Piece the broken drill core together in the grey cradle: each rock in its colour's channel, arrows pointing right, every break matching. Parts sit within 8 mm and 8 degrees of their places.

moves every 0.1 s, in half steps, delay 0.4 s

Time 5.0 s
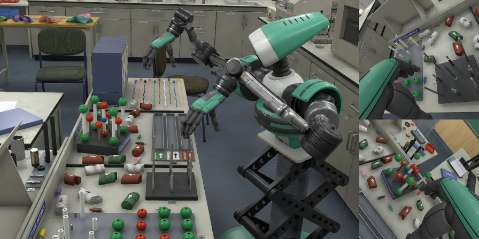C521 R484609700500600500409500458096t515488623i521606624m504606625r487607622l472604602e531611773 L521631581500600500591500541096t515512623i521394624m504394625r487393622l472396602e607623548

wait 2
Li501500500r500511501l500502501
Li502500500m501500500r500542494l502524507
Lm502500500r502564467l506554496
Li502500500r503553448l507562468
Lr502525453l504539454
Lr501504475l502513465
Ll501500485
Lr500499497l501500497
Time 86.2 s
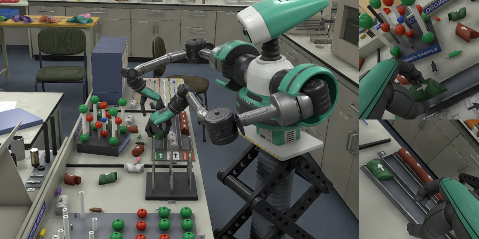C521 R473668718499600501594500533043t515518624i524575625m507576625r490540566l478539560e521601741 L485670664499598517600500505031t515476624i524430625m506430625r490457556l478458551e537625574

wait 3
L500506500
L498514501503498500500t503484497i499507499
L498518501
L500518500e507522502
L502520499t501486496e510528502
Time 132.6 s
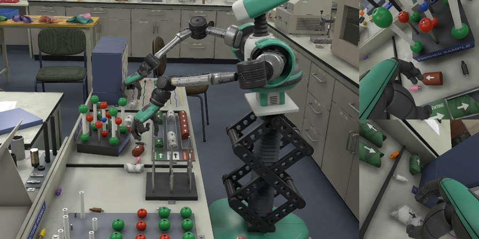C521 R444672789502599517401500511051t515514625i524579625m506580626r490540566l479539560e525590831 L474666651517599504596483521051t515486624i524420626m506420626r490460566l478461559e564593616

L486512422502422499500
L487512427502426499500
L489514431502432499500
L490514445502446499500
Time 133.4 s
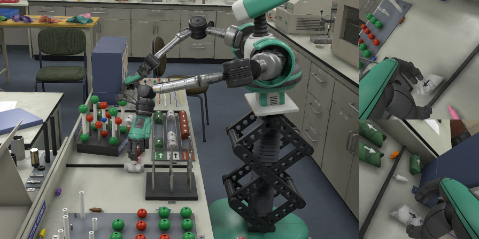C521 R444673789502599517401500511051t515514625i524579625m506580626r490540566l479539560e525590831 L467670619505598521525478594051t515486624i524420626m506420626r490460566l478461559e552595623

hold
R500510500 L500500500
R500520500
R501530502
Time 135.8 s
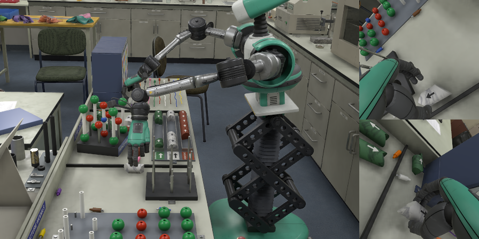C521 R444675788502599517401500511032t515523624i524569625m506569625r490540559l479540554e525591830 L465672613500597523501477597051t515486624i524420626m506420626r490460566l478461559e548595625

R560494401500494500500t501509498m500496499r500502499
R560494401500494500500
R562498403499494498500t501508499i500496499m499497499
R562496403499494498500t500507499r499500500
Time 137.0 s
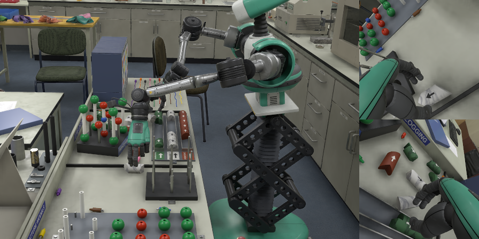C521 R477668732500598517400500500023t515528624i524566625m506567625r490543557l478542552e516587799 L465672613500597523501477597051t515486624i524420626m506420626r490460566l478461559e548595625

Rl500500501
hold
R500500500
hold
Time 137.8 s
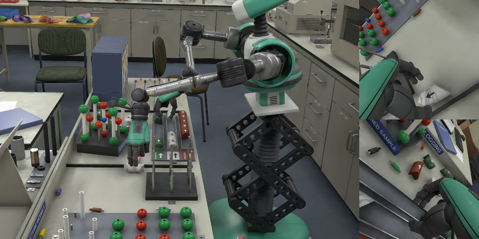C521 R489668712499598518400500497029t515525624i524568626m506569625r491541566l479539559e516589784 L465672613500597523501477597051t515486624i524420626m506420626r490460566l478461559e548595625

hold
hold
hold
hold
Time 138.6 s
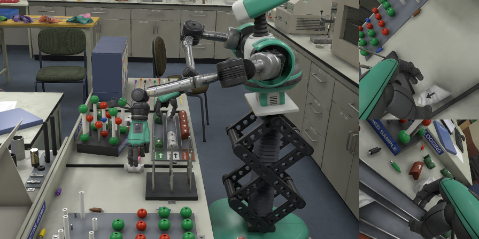C521 R489668712499598518400500497029t515525624i524568626m506569625r491541566l479539559e516589784 L465672613500597523501477597051t515486624i524420626m506420626r490460566l478461559e548595625

hold
hold
hold
hold
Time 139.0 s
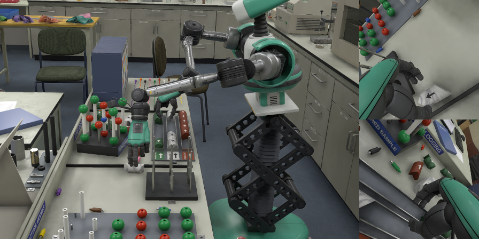C521 R489668712499598518400500497029t515525624i524568626m506569625r491541566l479539559e516589784 L465672613500597523501477597051t515486624i524420626m506420626r490460566l478461559e548595625

hold
hold
hold
L501510502
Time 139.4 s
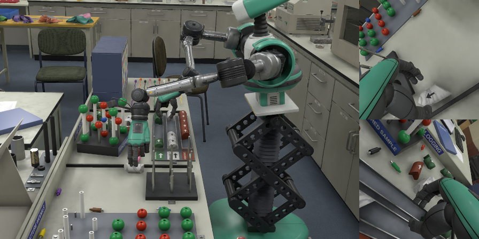C521 R489668712499598518400500497029t515525624i524568626m506569625r491541566l479539559e516589784 L465672613500597523501477597051t515486624i524420626m506420626r490460566l478461559e548595625

L501520504
L501530507
L501532507
L501532507
L500526506
L501520504
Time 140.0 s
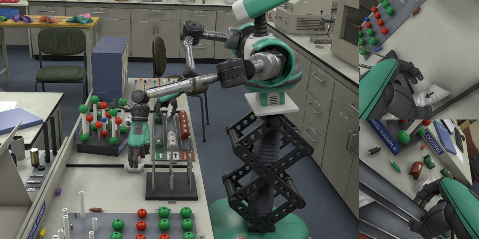C521 R489668712499598518400500497029t515525624i524568626m506569625r491541566l479539559e516589784 L465674613500597523501477597051t515486624i524420626m506420626r490460566l478461559e548596626

L501512502498500501500t500497500i500503500m500503500
L500506494493500501500t500492500i500509500m500509500
L501504486486500499500t500497500i500501500m500502500
L501502483473500499500t501487498i500506499m500506498r500500498l500500499
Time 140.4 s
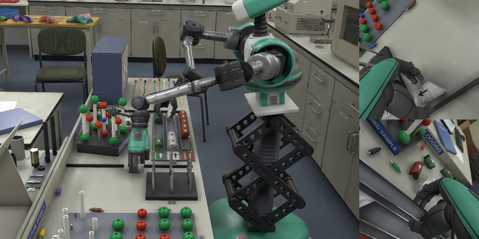C521 R489668712499598518400500497029t515525624i524568626m506569625r491541566l479539559e516589784 L465680614501597523501477597051t515486624i524420626m506420626r490460566l478461559e547599626

L500504484463500500500t500501500i500504500m500504500r499500500l501500500
L498502491472500501500t500495499i500504499m500504499
L500502497487500500500t501487497i499507498m500507498r500500498l500500499e497508503
Lt502474493i499511497m499512496l500500497
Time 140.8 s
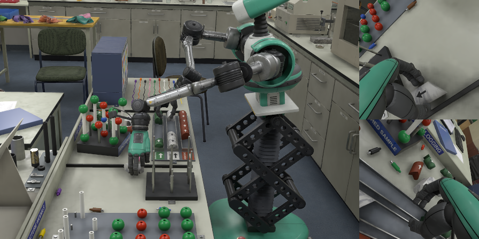C521 R489668712499598518400500497029t515525624i524568626m506569625r491541566l479539559e516589784 L465682613500598518501482598041t515482624i524426626m506426626r490460566l478461559e546599627

L502500499t503473492i499512497m499512496r500500497
Lt502473492i499515497m499515496r500500497l501499498
R498498504 L498498501t502473491m500516495r500500497l501499498
R493492529 L500488503l501499498
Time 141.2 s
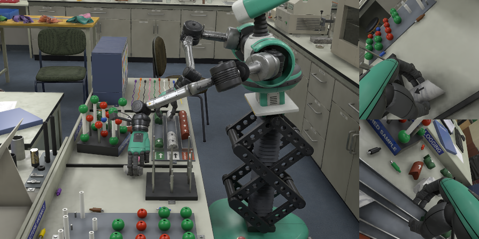C521 R489668712499598518400500497029t515525624i524568626m506569625r491541566l479539559e516589784 L465683610500600500502500600035t515479624i524429625m506429625r490460566l479461559e544600629

R487486561497500500500 L501474502t502475492i498513496m500513495r500500497l500500498
R479484596493500501500 L500456500t501478494i498511497m499511496l500500498
R476486617492500499500 L501446504500504500500t501482495i499508498m499509497r500499497l500500498
R475488629492500499500 L502450514500516500500t501485497i499507499m500507498l500499498
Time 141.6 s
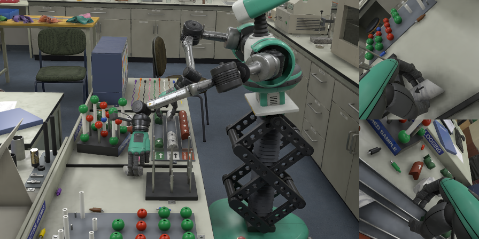C521 R489668712499598518400500497029t515525624i524568626m506569625r491541566l479539559e516589784 L465683610500600500501500600031t515476624i524431625m506430625r490460562l479460556e544600629

R474492630492500499500 L504462526500532500500t501488497i500506499m500506498r500499498l500499498
R473496628492500499500 L508470540500550500500t500489498i500505499r500499498
R474498627493500498500 L511472553500564500500t500490498m500505499e551482467
R474500630493502498500 L512476561500570500500r499499499e557488468
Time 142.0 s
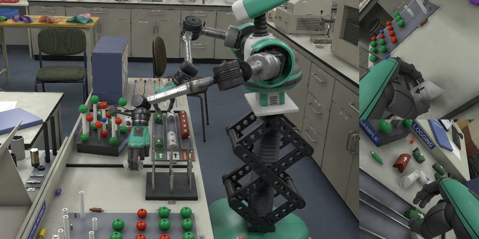C521 R486666726499599515400499497029t515525624i524568626m506569625r491541566l479539559e516585802 L465677610500600500502500600031t515476624i523431625m506430625r490460559l479460553e546597627

R474500630492502499500 L515480564500570500500t501488498r499498499e556492470
R476502623492500499500 L516486562501568502500t501486497i499507499m500508498
R478504610494500500500 L518490564503568500500
R482504586496500501500e562530557 L519492565502568499500
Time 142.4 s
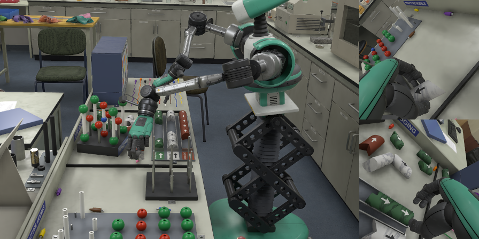C521 R481664755499600508400500496029t515525624i524568626m506569625r491541566l479539559e526584829 L466669618500600500534500594032t515478624i524431625m506430625r490458556l478459551e555594621

R486504564497500500500e548528541 L517492567500570500500t501488498i499506499m499507498e541516483
R493502538 L517492567501570502500t501490498i499505499m499506498
L520500567502568499500t501491499
L516492571503568500500t500492499i500504499m500504499
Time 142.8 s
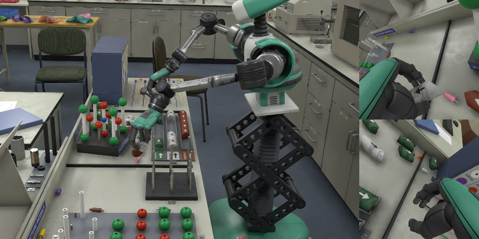C521 R476665780500600502400500497029t515525624i524568626m506569625r491541566l479539559e541588849 L470666631500600500574500567032t515477624i524431626m507430625r490457556l478458551e565594616

L518496571502568499500i500503499r500501501
L520496573500568500500t500493498l500500501
L519496575500570500500t500494499i500502499m500503499r500501502l501501502
L519498575502570499500r500501502
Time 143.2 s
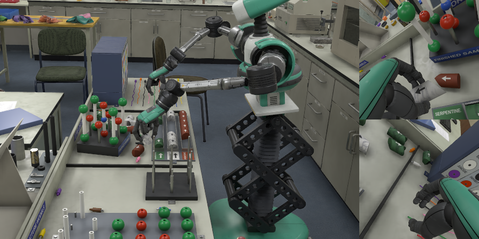C521 R475666788500600500400500496029t515525624i524568626m506569625r491541566l479539559e548592855 L474664645500600499597500523032t515478624i523431626m506430625r490457556l478458551e573596613

L518500574502570499500t501492499i500503500m500504499r500500502l501501502e477490507
L518500577503568500500t501488497i499505499m500506498r500499500l500499500
L519502578502568499500t500501500i500498500m500499500r500501504l500501504
L521504580502570499500m500497501l500501503
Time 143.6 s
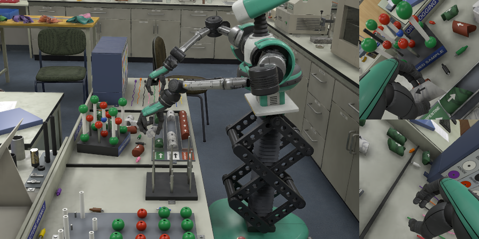C521 R475666788500600500400500497029t515525624i524568626m506569625r491541566l479539559e548592855 L477664658500600499598500481032t515478625i524431625m506430626r490458557l478459551e574597612

L516504565500558500500
L509500535i500499501r500500502l500500502
L502500509500508500500r500500502
R500498500498500501500 Lr500500502
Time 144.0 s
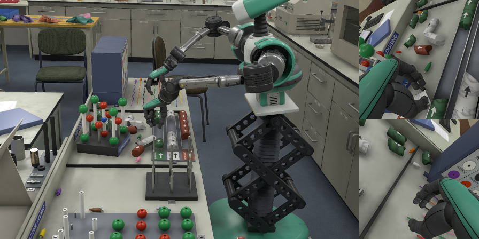C521 R475666788500600500400500497029t515525624i524568626m506569625r491541566l479539559e548592854 L482664675500600500574500432019t516469623i523435625m506435624r490458559l478459554e568595614

Lr500500502l501500502
Lr500500502
hold
Lr500501501
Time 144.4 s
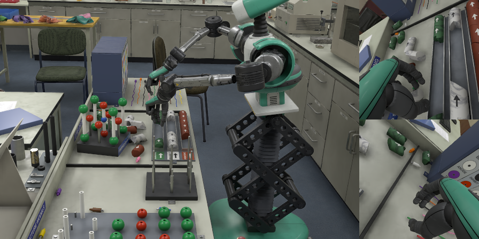C521 R475666788500600500400500497029t515525624i524568626m506569625r491541566l479539559e548592854 L484664684500600500554500416029t515475624i524431626m506431625r490459563l478460557e563596616

hold
hold
hold
hold
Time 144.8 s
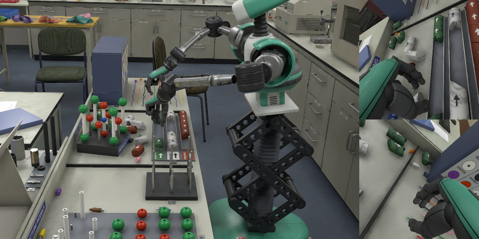C521 R474666788500600500400500497029t515525624i524568626m506569625r491541566l479539559e548592855 L484664684500600500554500416029t515475624i524431626m506431625r490459565l479460559e563596616

hold
hold
hold
L479506491501496504500t500504501i500496500m500496500
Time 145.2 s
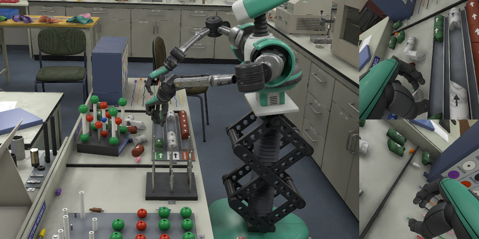C521 R475666788500600500400500497029t515525624i524568626m506569625r491541566l479539559e548592855 L484664684500600500554500416029t515475624i524431626m506431625r490460566l479460559e563596616

L455512481504492507500t500510501i500490500m500490500
L435516474506488510500t500511500i500490500m500490500
L430516470508486512500
L441522474505486512500
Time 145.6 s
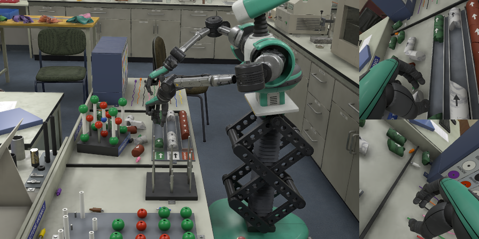C521 R475666788500600500400500497029t515525624i524568626m506569625r491541566l479539559e548592855 L484664684500600500554500416029t515475624i524431626m506431625r490460566l479460559e563596616

L459524482503490510500
L482518491
L495506497
hold
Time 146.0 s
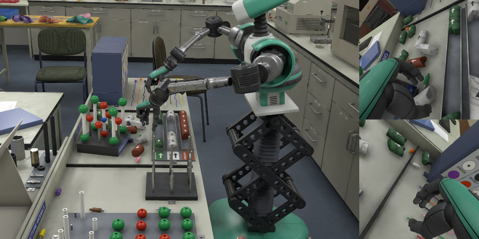C521 R475666788500600500400500497029t515525624i524568626m506569625r491541566l479539559e548592855 L474667680495600503559505419047t515484625i524422626m506422626r490460566l479460559e559598618

hold
L501500502
hold
hold
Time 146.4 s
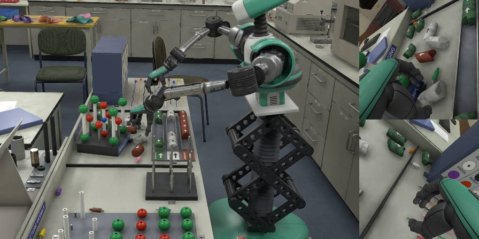C521 R474666788500600500400500497029t515525624i524568626m506569625r491541566l479539559e548592855 L467671677489599505563511423051t515486624i524421626m506421626r490460566l479460559e557600619

hold
hold
L496510501497500497500
L493522504495500494500e479494513
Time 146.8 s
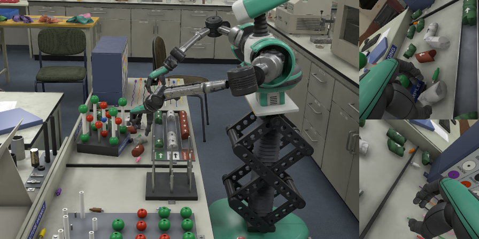C521 R475666788500600500400500497029t515525624i524568626m506569625r491541566l479539559e548592855 L467671677489599505563511423051t515486624i524421626m506421626r490460566l479460559e557600619

L493534504493500495500
L493536504495500497500
L496536501
L497530500t500496500i500503500m500503500
L499522498t500491500i500509500m500509500
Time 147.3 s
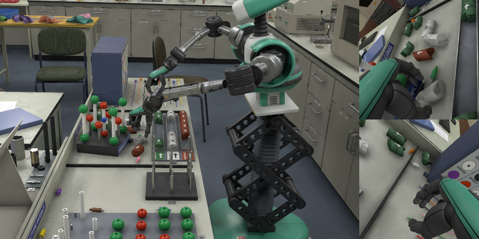C521 R475666788500600500400500497029t515525624i524568626m506569625r491541566l479539559e548592855 L466674678492600503563507423051t515486624i524421626m506421626r490460566l479460559e555600621

L500514500t500495500i500502500m500502500
Lt501486498i499506499m500506498r500499498l500500499
Lt500498500i500505500m500504500r500499500l500501500
Lt500497500m500505500r500500501
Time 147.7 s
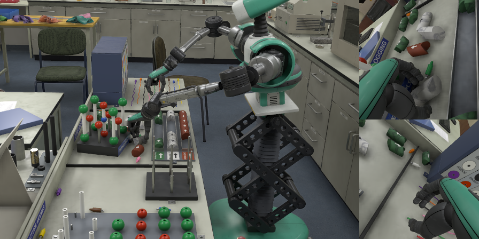C521 R475666788500600500400500497029t515525624i524568626m506569625r491541566l479539559e548592855 L465681678493600501563505423048t515485624i524422626m506422626r490460566l479460559e552602623

Lt500498500i500502500m500501500r500500501
Lt501483496i499506498m500505498r500500498l500499498
Lt503473491i499510496m499509496r500500497l501500497
R501496504 L500498500t502476493r500500497l501499497
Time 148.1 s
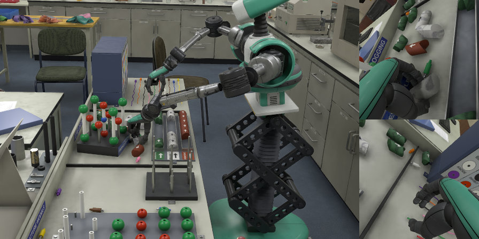C521 R475666788500600500400500497029t515525624i524568626m506569625r491541566l479539559e548592855 L465682678493600501563505423034t515477624i523429626m506428625r490459565l479461559e551603623

R499480524 L500486500t502476493i499513497m499512496r500500497l501499498
R497460549 L503472500i499514497r500500497l501499498
R497442571 L504456502l500500498
R496434579 L507448505t502478493i499512497m500510497r500500497l500500498
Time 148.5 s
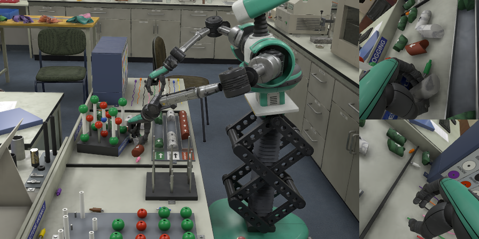C521 R475666788500600500400500497029t515525624i524568626m506569625r491541566l479539559e548592855 L465682678493600501563505423030t515474623i523429625m506429625r490460564l479461557e551603623

R497440571 L513450521499500498500t502480495i499511498m500509498l500500498e509470495
R497456552 L519460544497498497500t502482495i499510498m500508498r500499497l500499498
R498476528502500499500 L518472577496494495500t502483496i499509498l500499498
R499492511 L512480600495492494500t501485496i499508498m500507498r500499498
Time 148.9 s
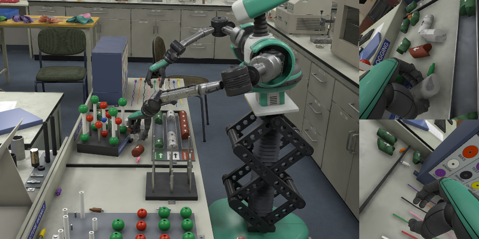C521 R474657799499600500400499497029t515525624i524568626m506569625r491541566l479539559e556592859 L465676678493600501563505423030t515475624i524430625m506429625r490460561l479460555e553601622

L504486612493488495500t501487497i499507498m500506498l500499499e441460551
L499490613493486495500t501488497i499507499r499499499l500499499e432458565
L496492616495482494500
L492496614495478494500t501486497r500499499
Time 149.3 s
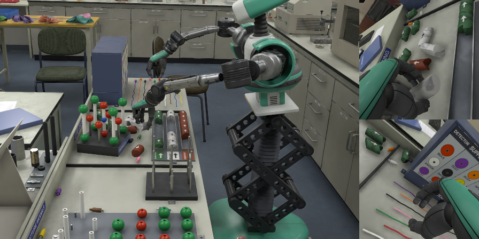C521 R474649808500600500400500497029t515525624i524568626m506569625r491541566l479539559e564594863 L469669689495600498565502424031t515475624i524429625m506429625r490459558l478459552e552595623

L488498613495476494500r500499499
L485500612495474491500e438492603
L481504613495474491500t501488497e444498610
L477506612496472493500e451506618
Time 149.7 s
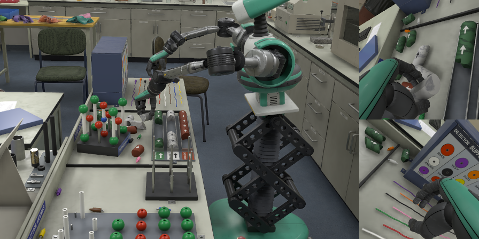C521 R474650808500600500400500497029t515525624i524568626m506569625r491541566l479539559e564594863 L469668709499600494572497430031t515475624i524429626m506429625r490458556l478458551e539588635

L475512603496474493500e462516613
L476516592496476493500i499506499m500505499e473524607
L480512575496482495500
L487508556497486497500
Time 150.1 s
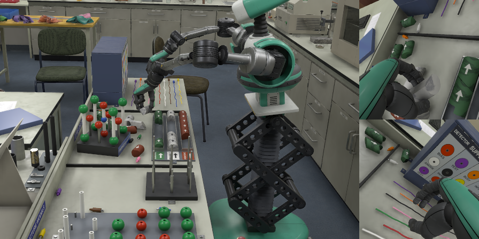C521 R474649808500600500400500497029t515525624i524568626m506569625r491541566l479539559e564594863 L466668735507599489583488446031t515475624i524429626m506429625r490457556l478458551e527586656

L495504528
L499500508
hold
hold
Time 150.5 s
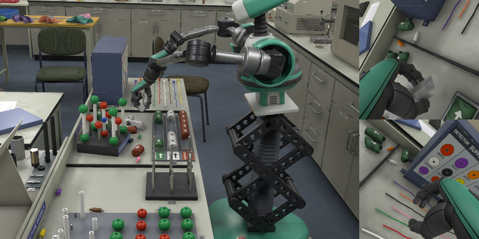C521 R474650808500600500400500497029t515525624i524568626m506569625r491541566l479539559e564593863 L463671751513598488590483459031t515475624i523429626m507429625r490457556l478458551e521590678

hold
L500498500
L498504501
L494514505
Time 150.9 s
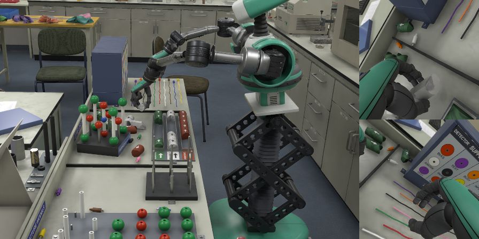C521 R474649808500600500400500497029t515525624i524568626m506569625r491541566l479539559e564593863 L462672755514598488591482462031t515475624i523429626m507429625r490457556l478458551e520592682

L495526504
L498530501
L503532497
L505528496
L505522496
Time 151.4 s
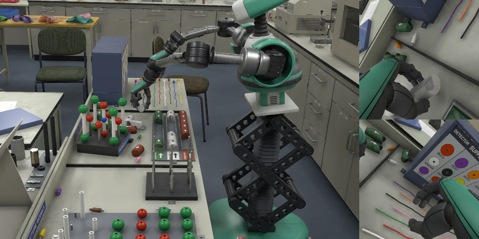C521 R474649808500600500400500497029t515525624i524568626m506569625r491541566l479539559e564593863 L461674755514598488591482462031t515475624i523429626m507429625r490457556l478458551e520593683

L503516497e499518496
L502508499500500503500t501494499i500503499m500503499e499516493
L503502497502500506500t499500500i500501500m500501500
L502500499505498509500t500501500i500499500m500499500
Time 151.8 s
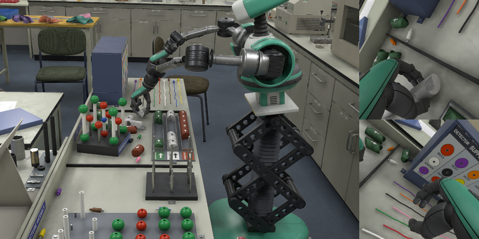C521 R474650808500600500400500497029t515525624i524568626m506569625r491541566l479539559e564594863 L462680755514598488591482462031t515475624i523429626m507429625r490457556l478458551e520597684

L498504501509498511500t500501500i500498500m500498500
L495506504513498512500t500501500i500497500m500497500
L495508504513500515500t500502500i500497500m500497500e502518472
L497504503512500514500t500508500i500492500m500492500r500500503l501502502e502520475
